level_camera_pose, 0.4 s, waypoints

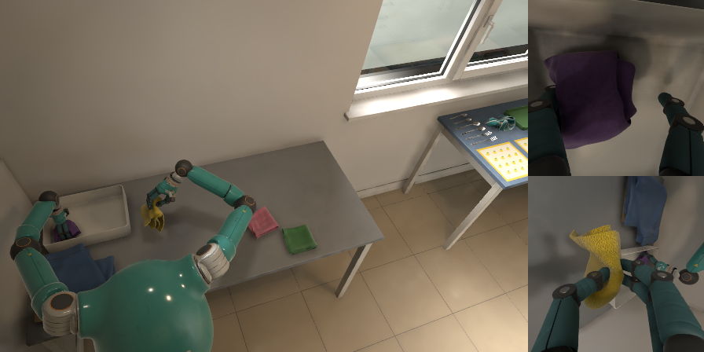R -392 1336 950, -60 75 -28, -68 -66 -32, 7, tips 0 -15 144, 12 11 147, -12 9 146. L -826 1538 950, -5 100 6, -35 -7 93, 122, tips 0 70 146, 12 -69 146, -12 -70 146. Base. Camera 1567, 5 76 65, 100 -7 0
R402834487440575472432434468007t500500500i500500500m500500500 L294884487495600506465493593122t500500500i500500500m500500500 B500500500

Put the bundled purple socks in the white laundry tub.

R402834487440575473432434469001t500513494i500487495m500489495 L294884485496600506465493594123
